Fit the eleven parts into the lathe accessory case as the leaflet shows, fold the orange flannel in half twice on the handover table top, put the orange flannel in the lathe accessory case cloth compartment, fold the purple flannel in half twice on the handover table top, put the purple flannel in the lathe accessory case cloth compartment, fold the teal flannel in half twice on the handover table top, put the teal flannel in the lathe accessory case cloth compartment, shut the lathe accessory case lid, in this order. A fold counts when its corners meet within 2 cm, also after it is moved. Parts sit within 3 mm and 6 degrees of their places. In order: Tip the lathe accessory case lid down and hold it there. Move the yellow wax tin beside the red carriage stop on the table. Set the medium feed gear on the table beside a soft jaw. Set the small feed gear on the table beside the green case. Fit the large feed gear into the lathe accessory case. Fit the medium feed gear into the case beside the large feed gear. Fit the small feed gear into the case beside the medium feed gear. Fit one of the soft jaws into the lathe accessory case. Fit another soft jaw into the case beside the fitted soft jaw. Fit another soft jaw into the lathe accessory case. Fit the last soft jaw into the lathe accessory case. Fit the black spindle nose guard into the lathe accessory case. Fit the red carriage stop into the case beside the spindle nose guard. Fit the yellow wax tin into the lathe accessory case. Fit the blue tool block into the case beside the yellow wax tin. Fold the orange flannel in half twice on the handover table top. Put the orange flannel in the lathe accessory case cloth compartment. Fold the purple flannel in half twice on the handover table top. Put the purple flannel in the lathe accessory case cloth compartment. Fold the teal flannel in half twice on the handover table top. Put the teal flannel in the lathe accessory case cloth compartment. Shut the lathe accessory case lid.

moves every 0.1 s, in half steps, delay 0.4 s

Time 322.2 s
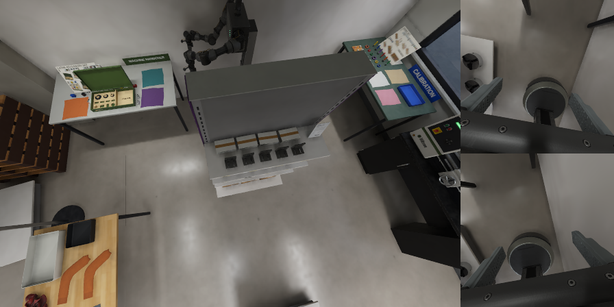C572 R384887720500600500484500599110e456849732 L403875608500600500484500599110e449782576

hold
R479484489498498507500
R449458471495496521500
R424436459493496531500
R421432456493496531500
R418430456493494531500
R420432457492494532500
R420430457491494535500
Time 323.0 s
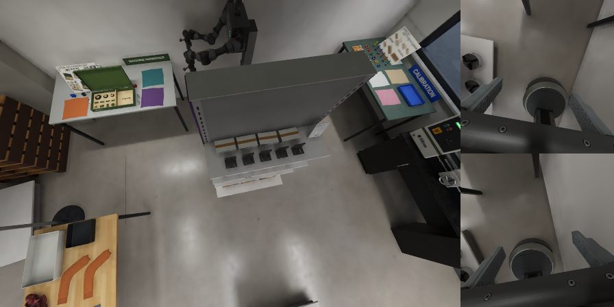C572 R377882717491600498483501598110e454847732 L403875608500600500484500599110e449782576

R421430456493494534500
R420430454492496532500
R418430456492496532500
R421430456492494532500
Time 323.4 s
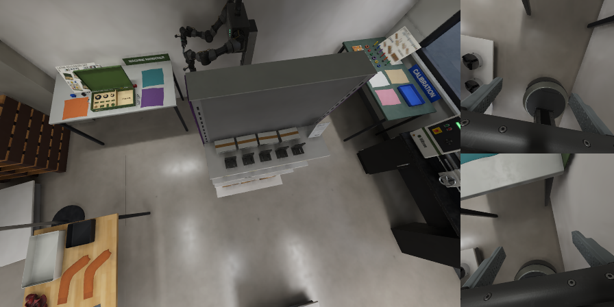C572 R360868708469595492479501598110e446841732 L403876608500600500484500599110e449782576

R423428457493494534500
R420426454491494535500
R421428456492494532500
R440444468493496525500
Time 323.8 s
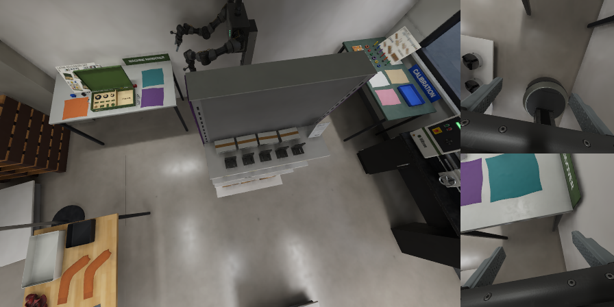C572 R344854698449585486476501597110e438833735 L403876608500600500484500599110e449782576

R472472485497498514500
hold
hold
hold
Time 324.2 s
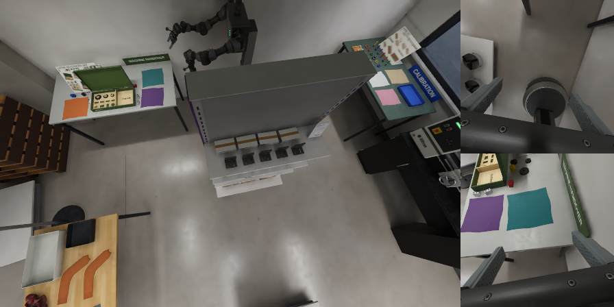C572 R328839689433571480471500596110e431822736 L403875608500600500484500599110e449782576

R500500500
hold
L498504504501500501500
L495510513503502503500
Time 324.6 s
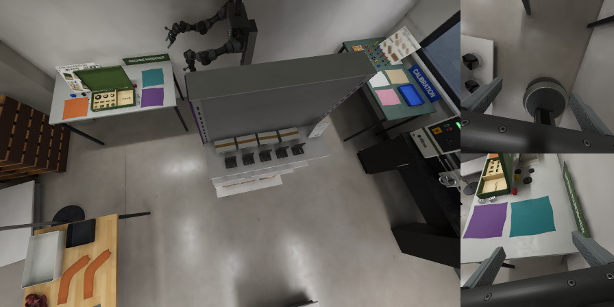C572 R326837688430568479471500596110e429820736 L403875608500600500484500599110e449782576

L492520524507502507500
L486530538509502513500
L482538549512500516500e510548496
L479546560515500519500e513562499
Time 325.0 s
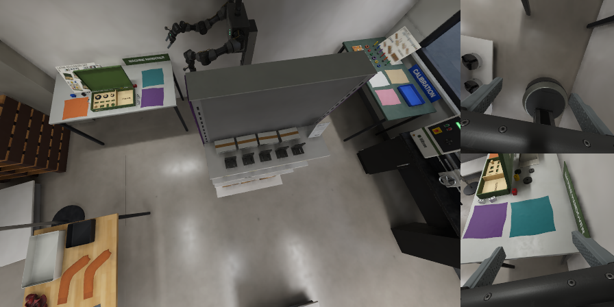C572 R326837688430568479471500596110e429820736 L403876608499600501484499599110e449782576

L476548566517496525500e517568495
L474548573520492528500e523570492
L471544575523486531500e527582497
L470540574523480533500e537590496
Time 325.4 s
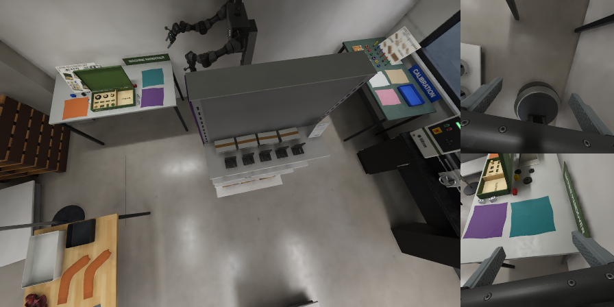C572 R326837688430568479471500596110e429820736 L400883617491599508486491599110e450788577

L472536561523472533500e545594496
L476532544521464532500e554598497
L478526520520454531500e562598497
L487528495517444528500e574600497
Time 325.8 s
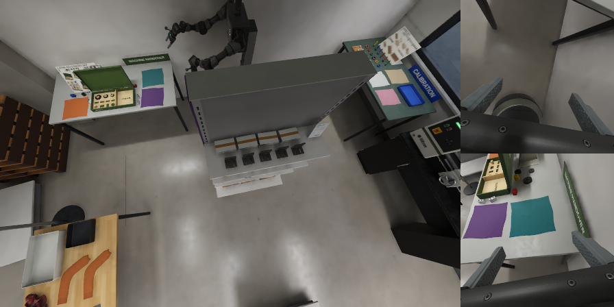C572 R326837688430568479471500596110e429820736 L394892631471594520482475595110e454803576

L500530465515434522500e584596499
L520534436511428515500e589590499
L542544407507422507500e599586501
L567550387503418500500e605580502
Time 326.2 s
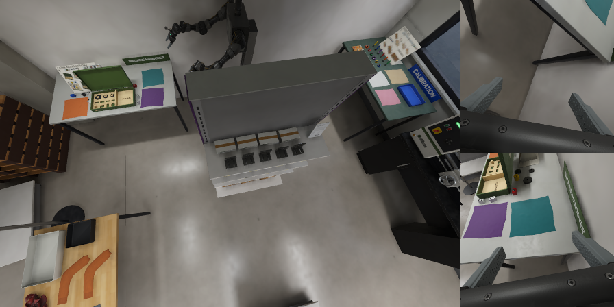C572 R326837688430568479471500596110e429820736 L389899639446582520465456583110e464822576

L596558371500414492500e609570503
L627562367499414484500e610560502
L651562369498416480500e610548502
L676562376497416473500e609538503
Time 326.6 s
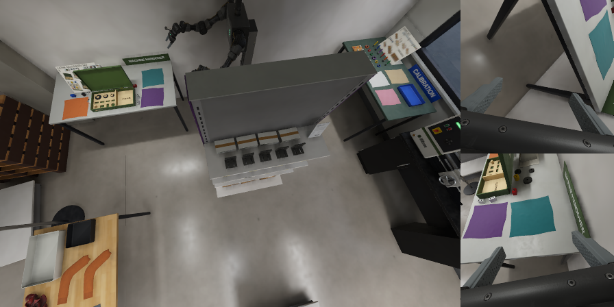C572 R326837688430568479471500596110e429820736 L395906624436577495433448554110e481840576

L690554390497420470500e603528503
L699546404497422467500
L697536425499428466500
L688524444500434467500
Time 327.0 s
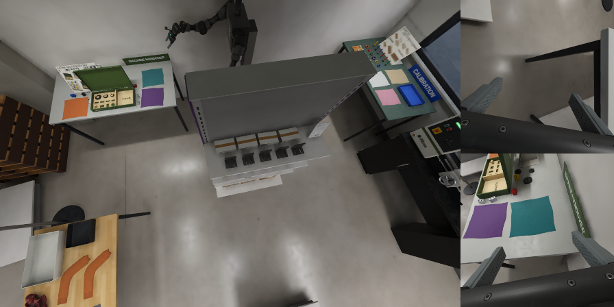C572 R326837688430568479471500596110e429820736 L421919598459583463409458506110e504853577

L680516459500438470500
L661506471500446473500e565498497
L639502483501454475500
L616498491501462477500
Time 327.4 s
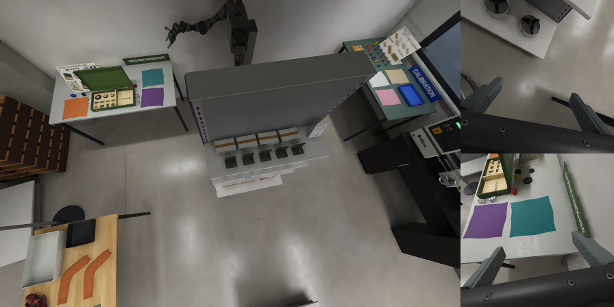C572 R326837688430568479471500596110e429820736 L461928580502588452412479458110e525858578

L592496497501470483500
L567494499500478489500
L541496500500486492500
L517498501
